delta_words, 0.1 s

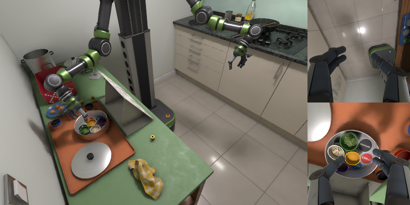R -459 658 619, 0 100 -1, -90 0 45, 67, tips 0 -43 145, 12 41 147, -12 41 147. L 540 621 1020, 0 100 0, -95 0 -32, 60, tips 0 39 145, 12 -38 147, -12 -38 147. Base. Camera 1627, -4 67 74, 100 6 0

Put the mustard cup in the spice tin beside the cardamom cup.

R left 6 up 10 away 19 ccw 4 open 1t500499500i500501500m500501500 L right 0 open 1t500500500i500500500m500500500 B500500500
